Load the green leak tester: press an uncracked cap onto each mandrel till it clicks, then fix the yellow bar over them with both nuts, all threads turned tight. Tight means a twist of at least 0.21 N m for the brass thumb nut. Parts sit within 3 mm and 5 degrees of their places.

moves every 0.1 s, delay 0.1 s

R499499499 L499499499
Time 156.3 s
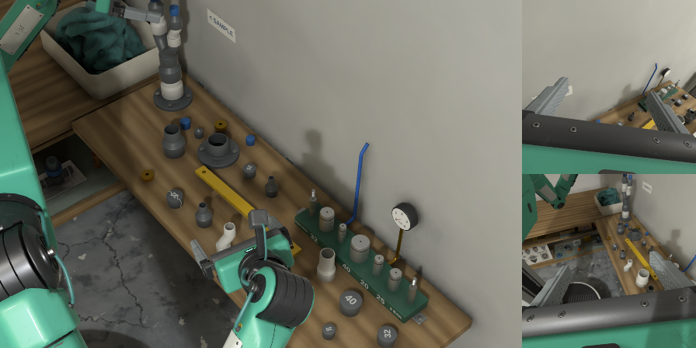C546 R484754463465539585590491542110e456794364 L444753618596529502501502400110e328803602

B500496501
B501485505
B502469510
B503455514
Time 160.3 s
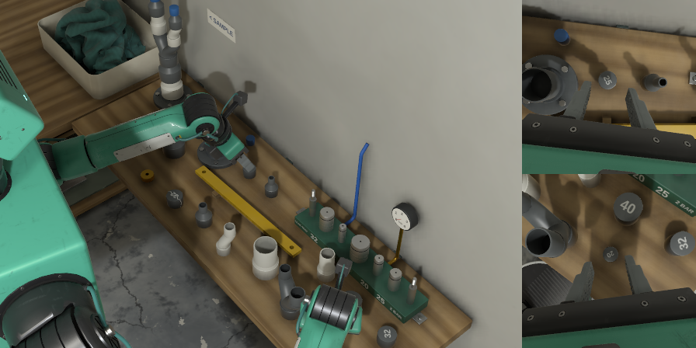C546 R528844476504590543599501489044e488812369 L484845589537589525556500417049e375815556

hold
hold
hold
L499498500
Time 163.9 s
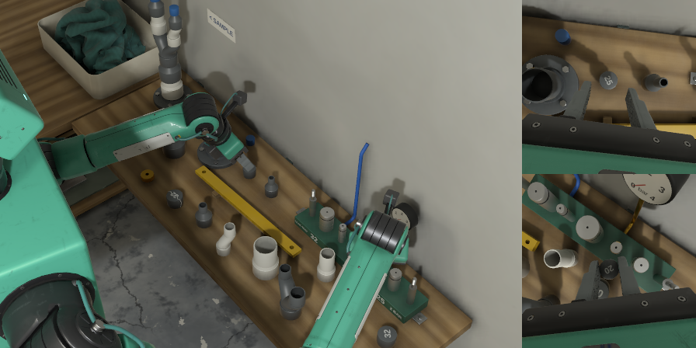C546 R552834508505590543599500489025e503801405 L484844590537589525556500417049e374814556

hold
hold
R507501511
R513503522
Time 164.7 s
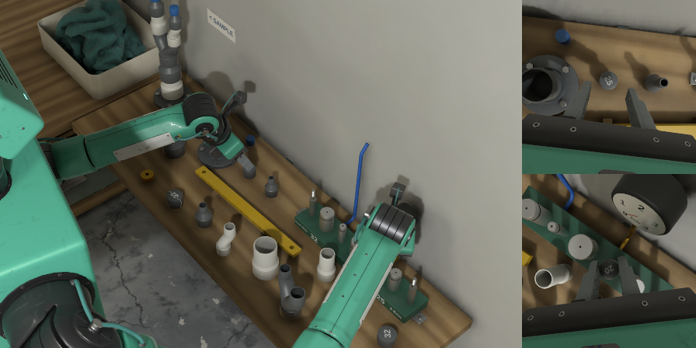C546 R556838515505590543599500489025e504798413 L484844590537589525556500417049e374814556

R499515499
R499517499
R499515499
R499517499
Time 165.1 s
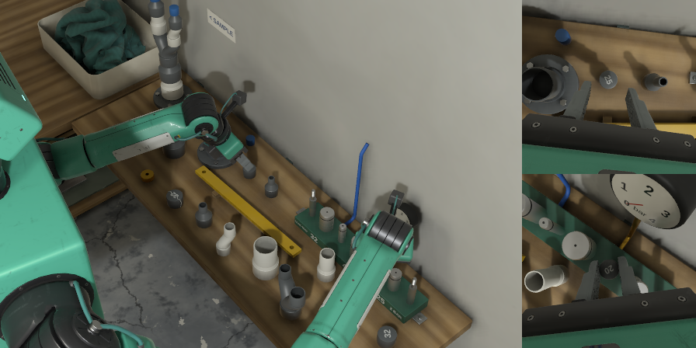C546 R556842515505590544599500489025e503799413 L483844589538589525556500417049e374814556

R499514499
R499509499
R499507499
hold
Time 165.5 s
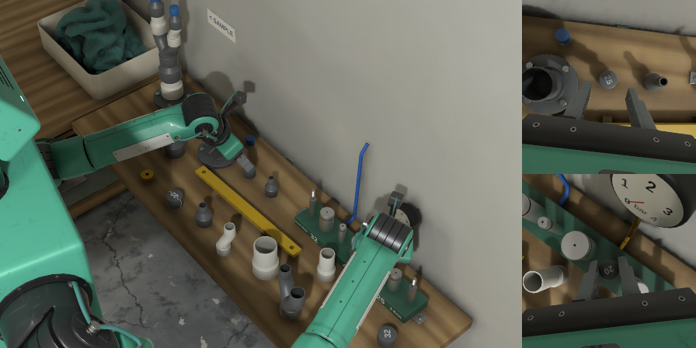C546 R556843515505590544599500489025e503799413 L484844589537589525556500417049e375814556

hold
hold
R499502499
R500498499e499500504
R500497499
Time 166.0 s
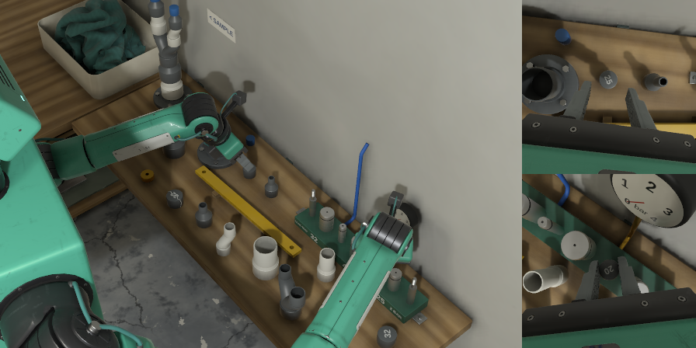C546 R556843515505590544599499489025e503799413 L483844589537589525556500417049e375815556

hold
hold
hold
R500497499500500500510
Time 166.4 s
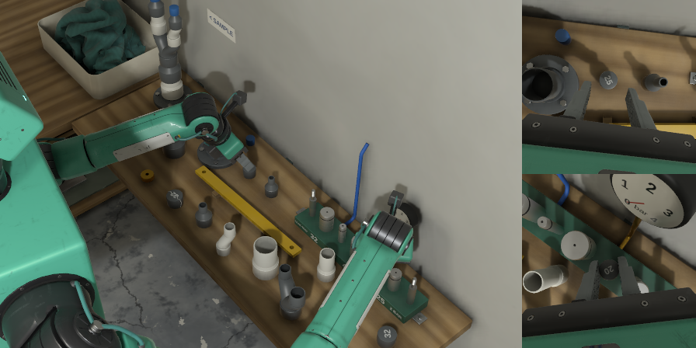C546 R556843515505590543599500489025e503800413 L484844589537589525556500417049e374815556

R500497499500500500509
hold
R499499499
R499498498
R498491493
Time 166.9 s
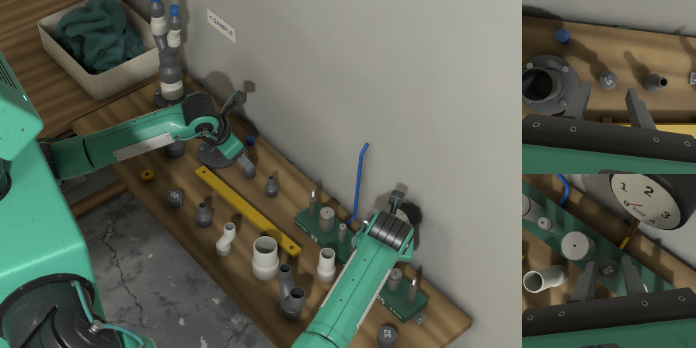C546 R556842515505590543599500489034e503799413 L484844589537589525556500417049e374815556

R497484486500501500500
R497482477500508500500
R496484469501515500522
R495488463501518500500
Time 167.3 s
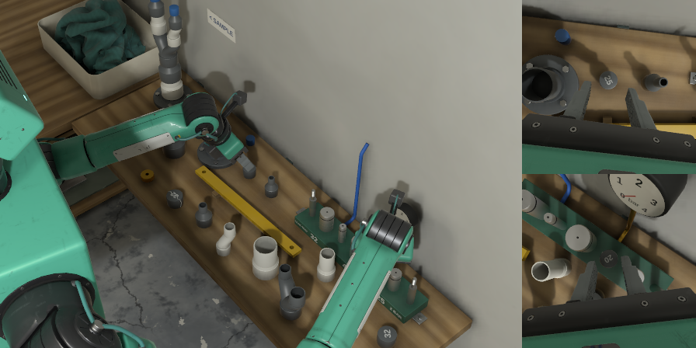C546 R555837510507590543599500484034e503801408 L484844590537589525556500417049e374815556

R495492461500519500500e488515470
R495497459500519501500e485515471
R494500459500519501500e484514471
R495503459500519500500e484513471
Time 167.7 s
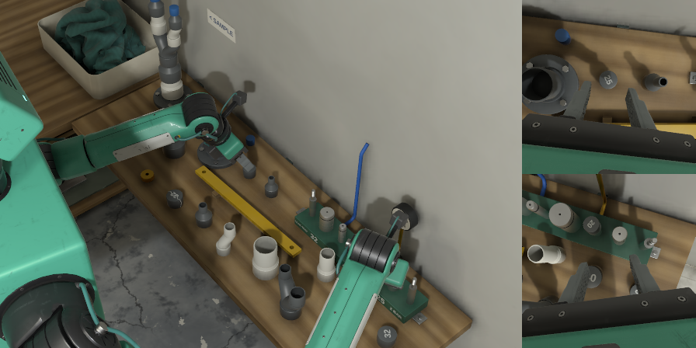C546 R553834494519590540591500458056e498807394 L484844589537589525556500417049e374814556

R496506460500519500500e483513473
R499512464500518500500
R501517471500518500500e488506481
R504520484500516500500e498499487
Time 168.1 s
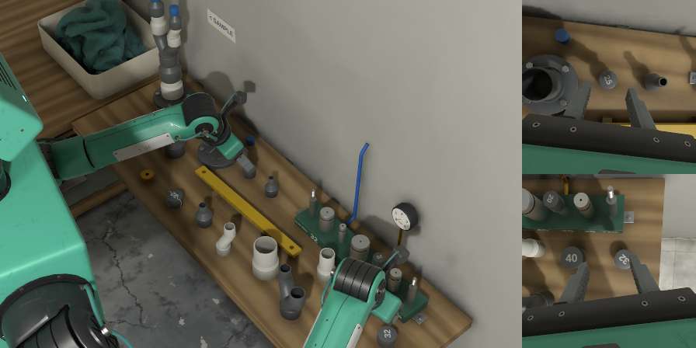C546 R552837478529590534576500435056e491813382 L484844589537589525556500417049e374815556

R505519494500512500500e504496494
R504511499500507500500e505497499
hold
hold
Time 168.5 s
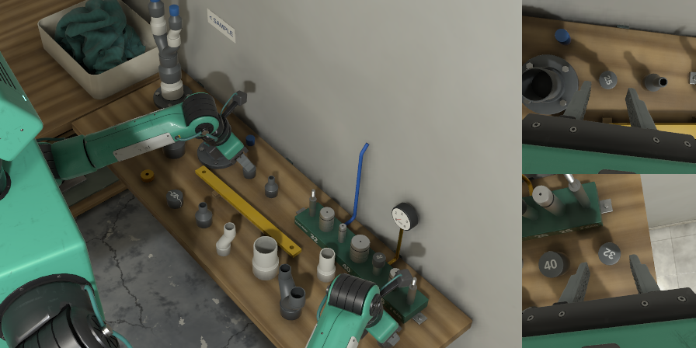C546 R554844473535590528563500422056e491812378 L484844589537589525556500417049e374815556

hold
hold
R506515504
R511530509
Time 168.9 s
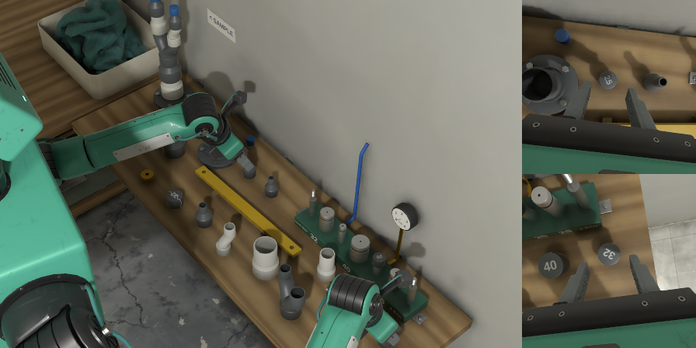C546 R554844473535590528562500422056e491812378 L484844589537589525556500417049e374815556

R510529509e504498509
R507518505e509493502
R503507501e508494499
hold
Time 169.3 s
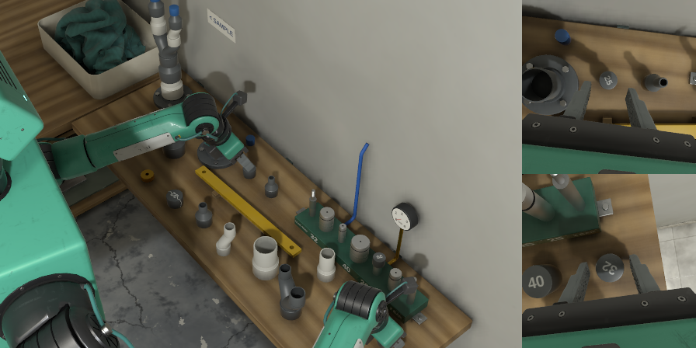C546 R558855477535590528562500422056e493811381 L484844590537589525556500417049e374814556

hold
R499499500500500500460
R500499500500500500460
R500499499500500500460
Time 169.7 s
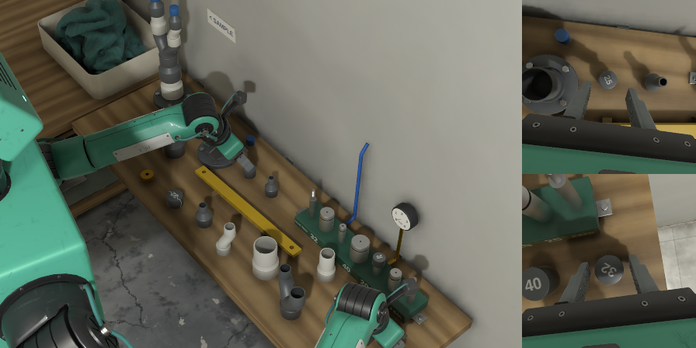C546 R558855477535590528562500422044e494811381 L484844589537589525556500417049e374815556

R499499499500500500490
R499499499500500500490
R499499500500500500490
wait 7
R499499498
hold
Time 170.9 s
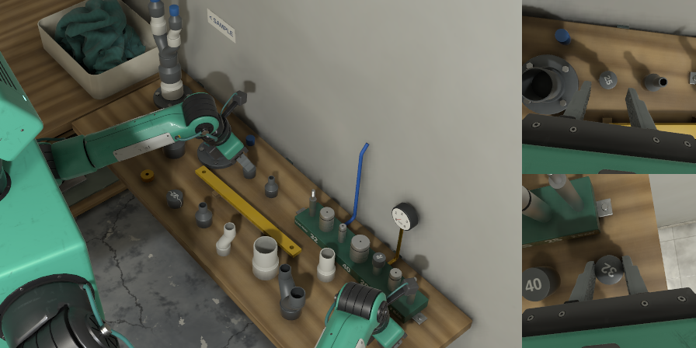C546 R558855477535590527562500422037e494811381 L484844589537589525556500417049e374815556

hold
hold
R497486504
R493473510501499499500
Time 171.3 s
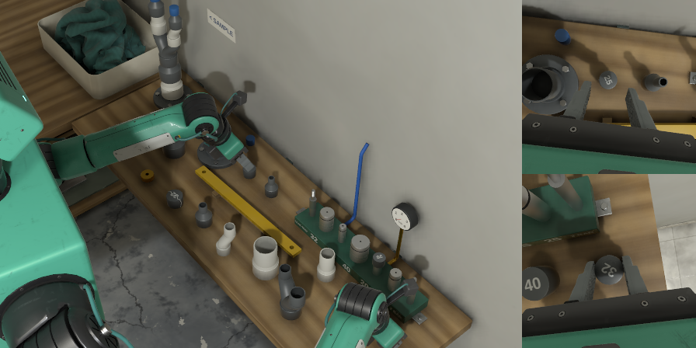C546 R558855477534590527562500422037e494811380 L484844589537589525556500417049e374815556

R488466522501494499500
R482467532500490500500
R478470539499488501500
R477474542500488500500
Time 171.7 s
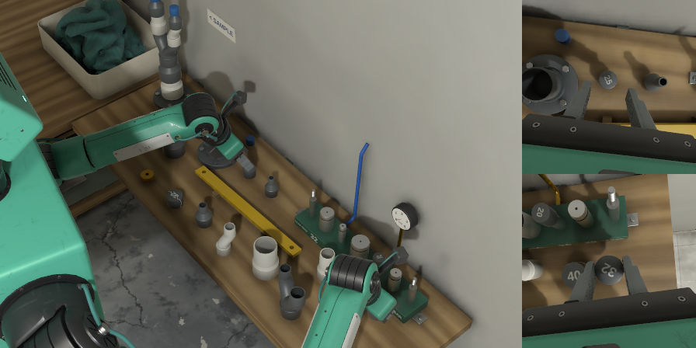C546 R552842488532589531570500428037e497808385 L484844589537589525556500417049e374815556

R476477543500487500500
R475479544500487500500e504493535
R475481544501488500500e502493537
R474483545501488500500e501492537
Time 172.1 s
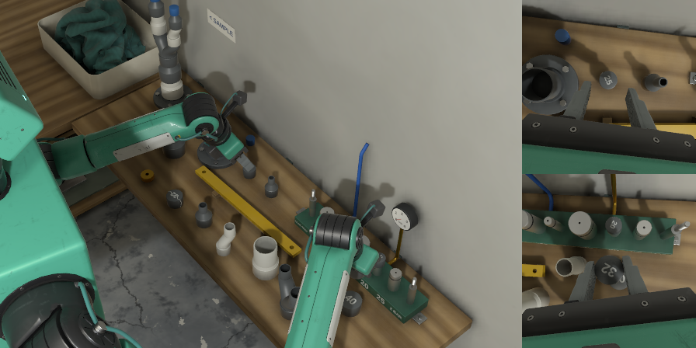C546 R542832506526590536582500442037e500805399 L484844589537589525556500417049e374814556

R475484545500487500500e502490538
R475487545500487500500e500489539
R474493546501487500500
R475500544501488500500
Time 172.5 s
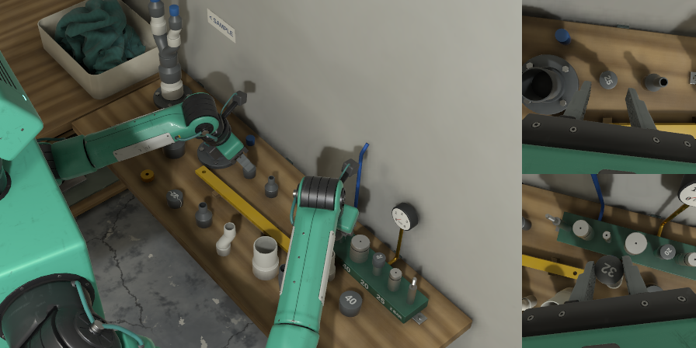C546 R532827526518590540591500459037e500801415 L484844589537589525556500417049e374815556

R481513533501490500500
R488522521500492500500
R494517508
R498505501
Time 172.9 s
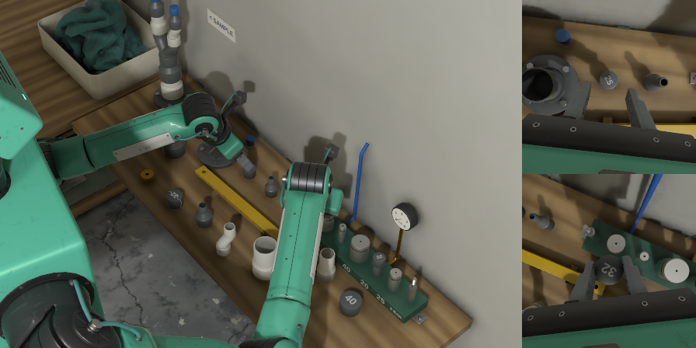C546 R525833539513590542596500472037e498799426 L484844590537589525556500417049e374814556

R500500498501500500500
hold
hold
R511500510
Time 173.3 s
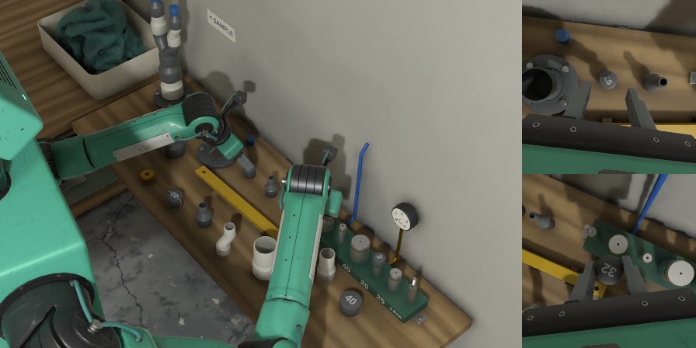C546 R524834539512589543596500472037e497799426 L484844589537589525556500417049e374814556

R521501521
R518501518
R508503508
R502507501
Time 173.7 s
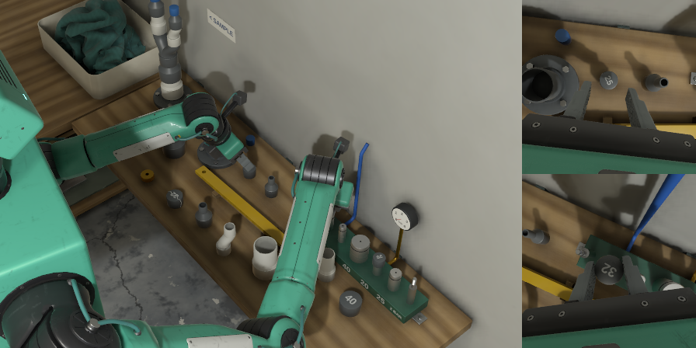C546 R531835546512590543596500472037e498794433 L484844590537589525556500417049e374814556

R500511499
R500517499
R500521499e492505504
R500519499
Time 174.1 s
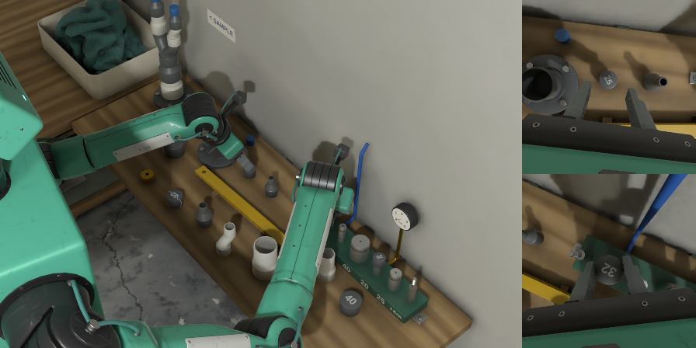C546 R531841546512589543596500472037e497795434 L483844589537589525556500417049e374814556

R499513498
R500510498
R500506498
R500505498
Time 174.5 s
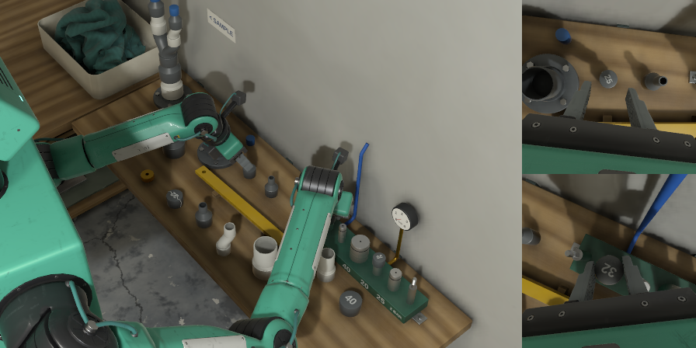C546 R531843547513589544596500472037e495796434 L483844589538589525556500417049e375814556

hold
hold
R499501498
R499498498
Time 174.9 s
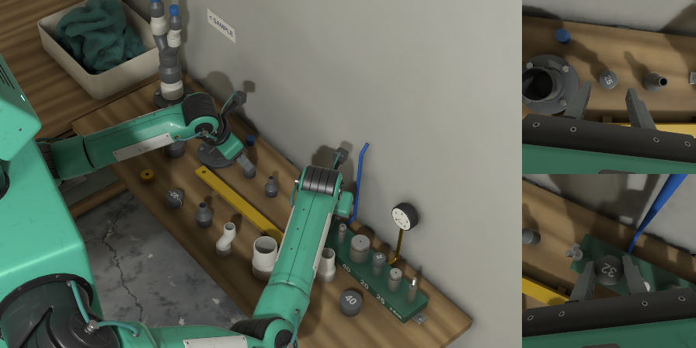C546 R531843547513589544596500472037e495796434 L483844589538589525556500417049e375814556

R499497498
hold
hold
R499497498499500501510
hold
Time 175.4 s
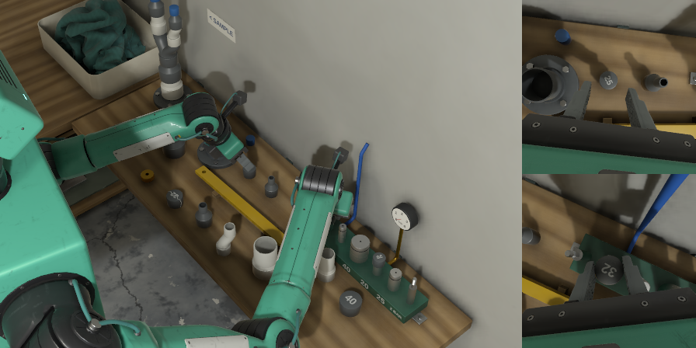C546 R531843547513589543596500472037e496796434 L484844590537589525556500417049e374815556

hold
hold
hold
hold
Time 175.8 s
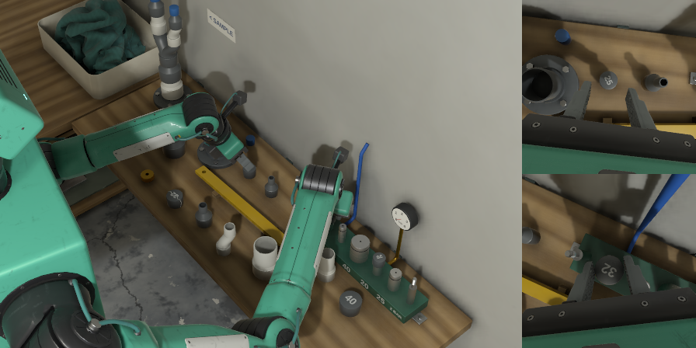C546 R531842547513589543596500472047e496796434 L484844590537589525556500417049e374814556

R499494494500500500500 L500499499
R498484487
R499479474500500500517
R501480462
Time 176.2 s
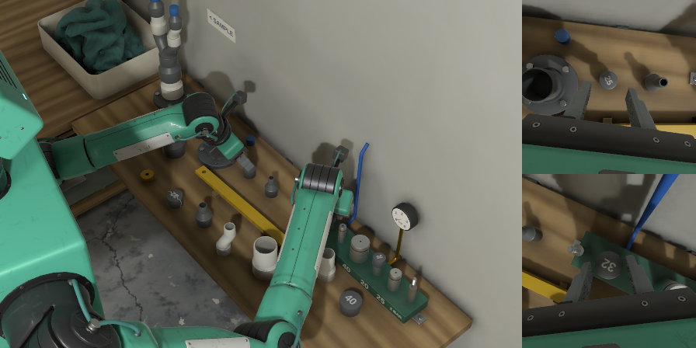C546 R531839544513590543596500472047e497796431 L484844590537589525556500417049e374814556

R503485453e508512460
R504490450e505512457
R505495449e505510456
R507498449e504508455
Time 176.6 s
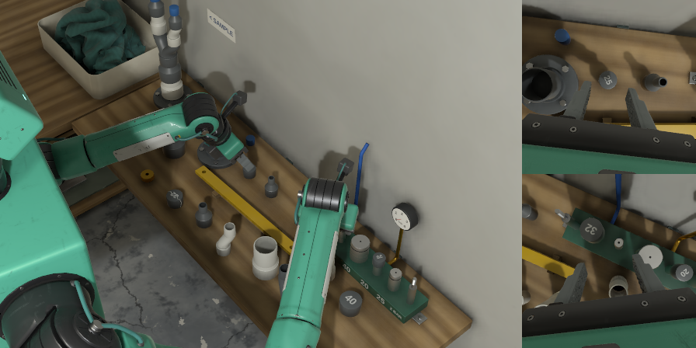C546 R532833526513590543596500472064e501801415 L484844589537589525556500417049e374814556

R508501449
R507503449
R508507451
R509514455
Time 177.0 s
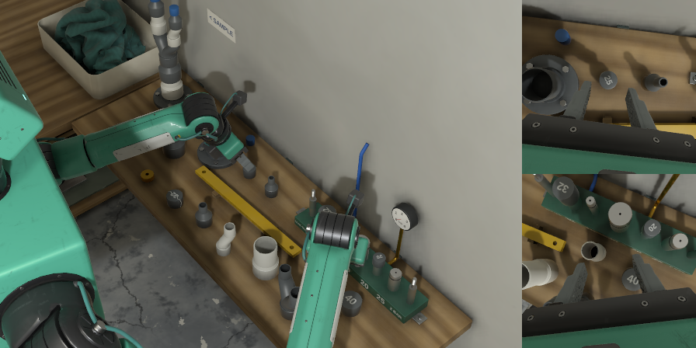C546 R535833505513590543596500472064e502804395 L484844589537589525556500417049e374814556

R509520466
R507523484
R504520496
R501510500
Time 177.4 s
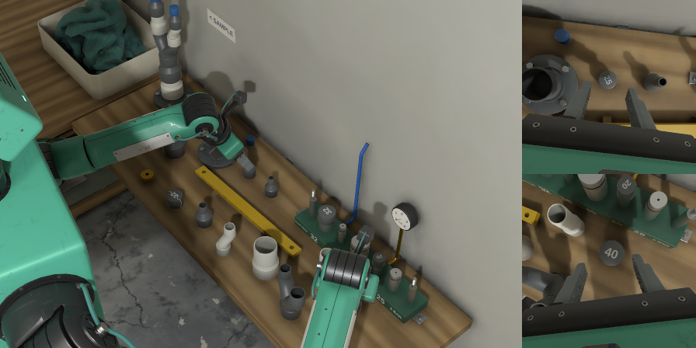C546 R539840491512590543596500472064e500805382 L484844589537589525556500417049e374814556

hold
hold
R502515507
R505530514
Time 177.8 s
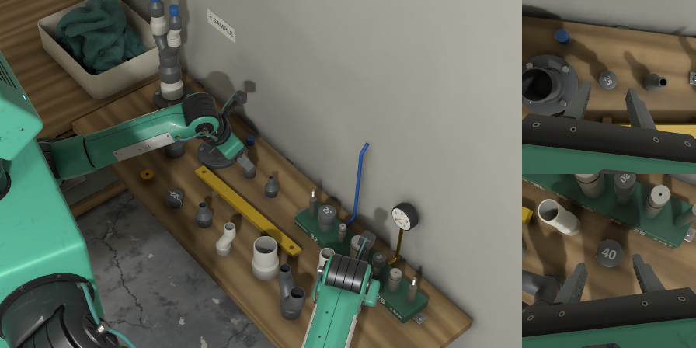C546 R539843492512590543596500472064e500806382 L484844589537589525556500417049e374814556

R504529514
R502518508
R500507503
hold
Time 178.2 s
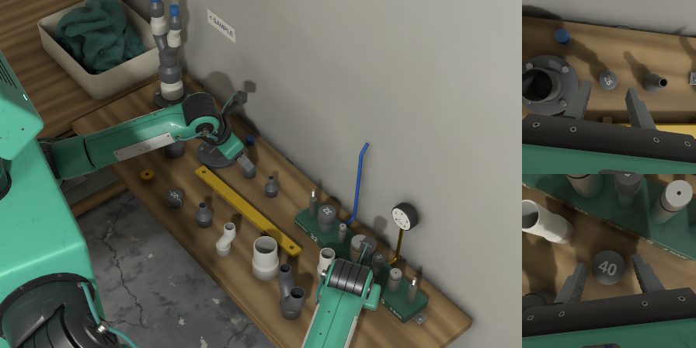C546 R541854497512590542596500472064e498807388 L484844590537589525556500417049e375814556

hold
R500499499500500500460
R500500499500500500460e497503503
R500499499500500500460e497503503
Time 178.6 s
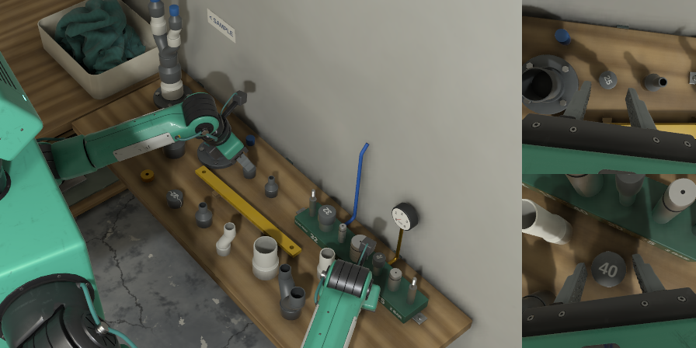C546 R541855497512590542596500472063e498807388 L484844589537589525556500417049e374814556

R499500499500500500460e499501502
R499500500500500500490
R499500500500500500490
R499499499500500500490
hold
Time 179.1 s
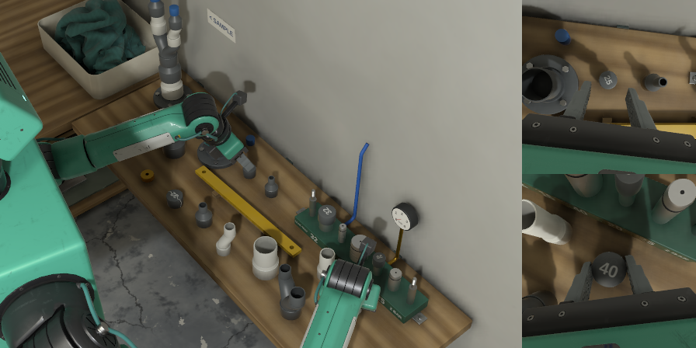C546 R541855497512590542596500472045e497808388 L484844589537589525556500417049e374814556

hold
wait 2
R499485500
R499470502
R500457508500502500500
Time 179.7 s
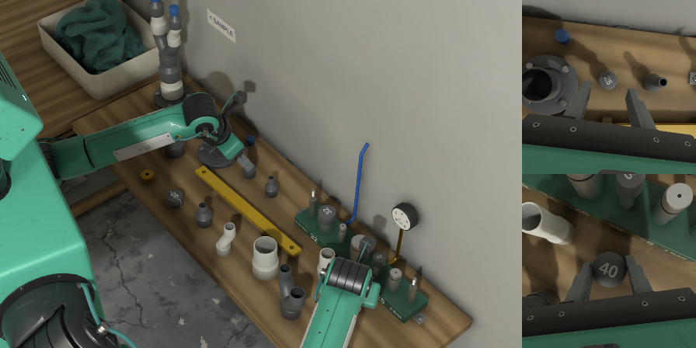C546 R541851497512590543596500472045e498808388 L484844589537589525556500417049e374814556

R499455515500504500500
R498460528500504500500
R497471539500504500500
R497486541500504500500
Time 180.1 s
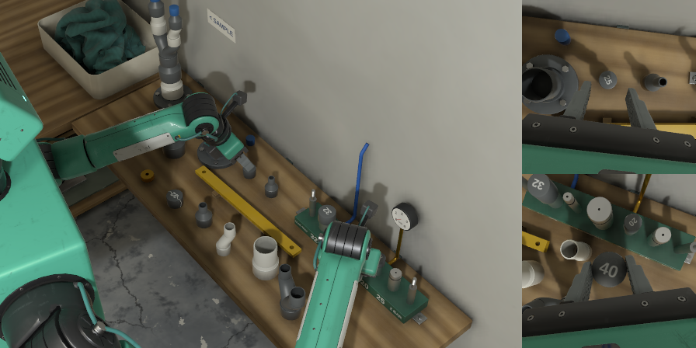C546 R541834506514590542595500467045e502803395 L484844589537589525556500417049e374814556

R497496536500503500500
R498500520501502500500
R499499507
Re497502503
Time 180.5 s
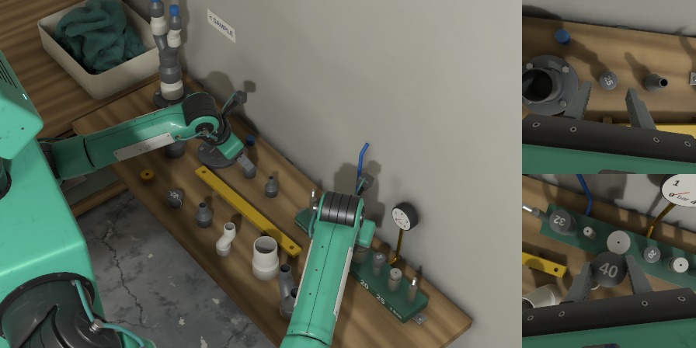C546 R540832519516590541593500464045e503800409 L484844590537589525556500417049e374814556

hold
hold
R513501511
R524503521
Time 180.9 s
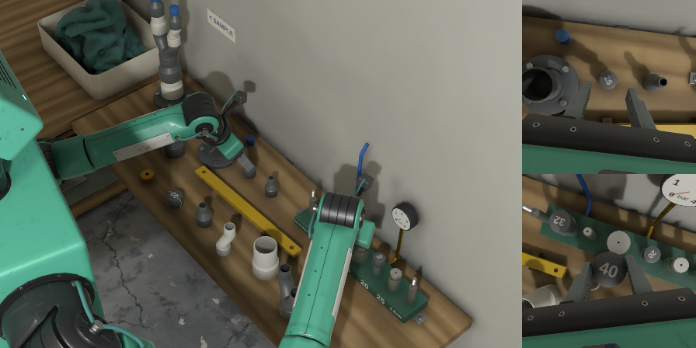C546 R540833519516590541593500464045e502801409 L484844589537589525556500417049e374814556

R520504518
R509505508500500499500
R503507501
R500511498
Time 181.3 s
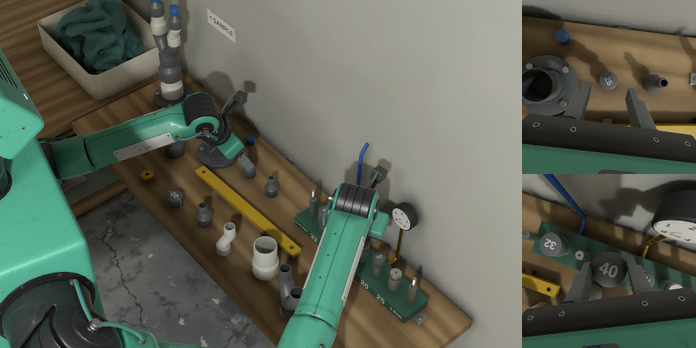C546 R547835526516590541593500464045e504797417 L484844590537589525556500417049e374814556

R499519498
R500524499
R500521499
R499514498
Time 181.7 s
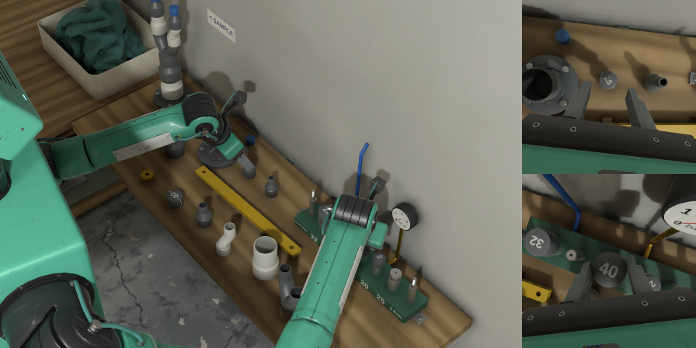C546 R548843526516589542593500464046e502798417 L484844589537589525556500417049e374814556

R499510498
R499506498
hold
R499505498
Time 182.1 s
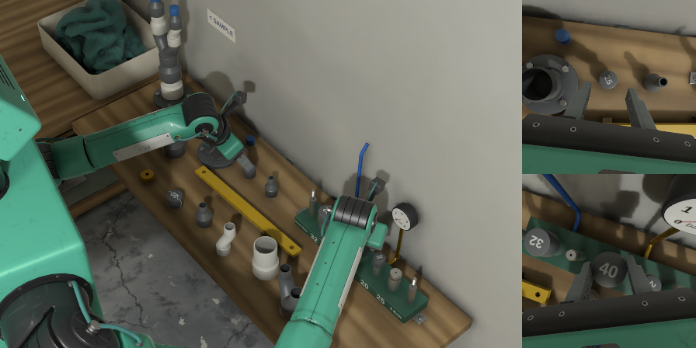C546 R548843526517589542593500464045e502798417 L484844589537589525556500417049e375814556

hold
hold
R499501498
R499498499
R499497499e498500505
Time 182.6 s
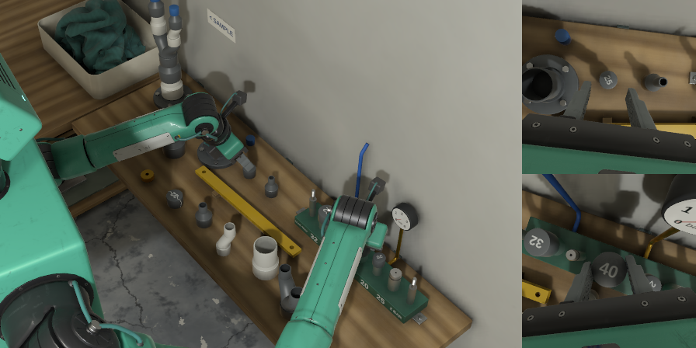C546 R548843526517589542593500464045e502799417 L484844589537589525556500417049e375814556

hold
hold
R499497499500500501510 L506515503
R499497499500500500509 L512530507e509495507
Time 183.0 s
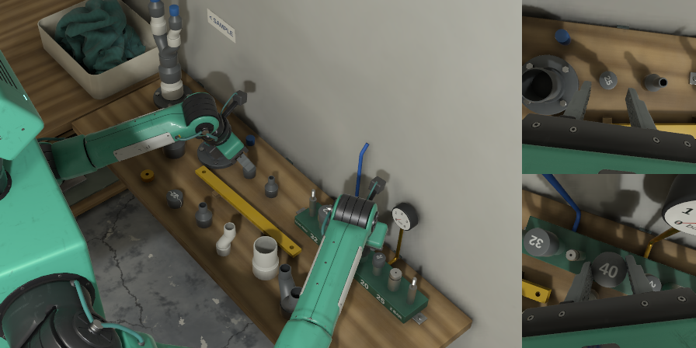C546 R548843526516590541593500464045e501799418 L484844589537589525556500417049e374814556

L511529507e509493509
L507518506500500500500
L504508501
hold
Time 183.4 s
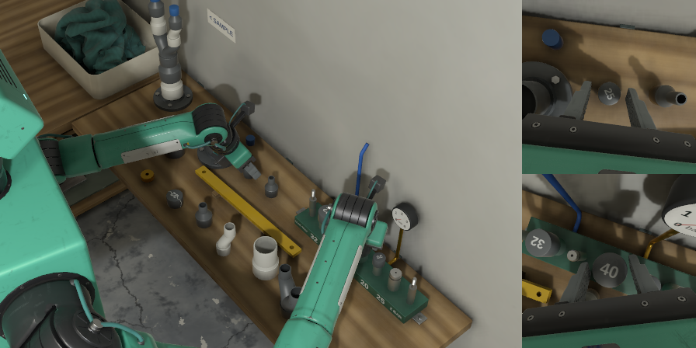C546 R548842526516590541593500464054e501799418 L488855593537589525556500417049e377813558

hold
L499499499500500500460
L499499499500500500460
L499499499500500500460
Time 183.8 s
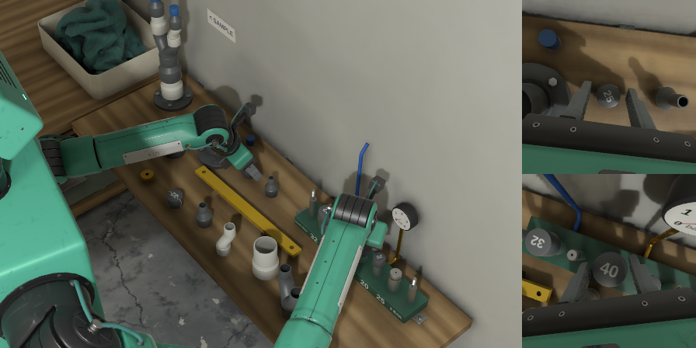C546 R547842526516590541593500464054e501799418 L488856593537589525556500417041e378813558

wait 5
L500499498
hold
hold
hold
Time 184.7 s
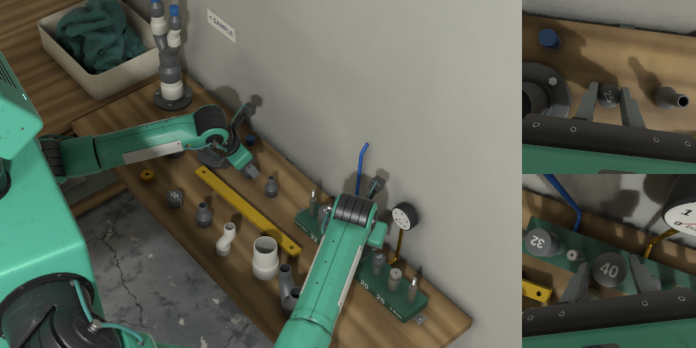C546 R547842526516590541593500464054e501799418 L488856593537589525556500417031e377813558

R497490493 L500485496
R495482485500502500500 L500470491500501500500
R493478476500508501500 L502459483500503500500
R491479469500514501500 L505457473500506500500
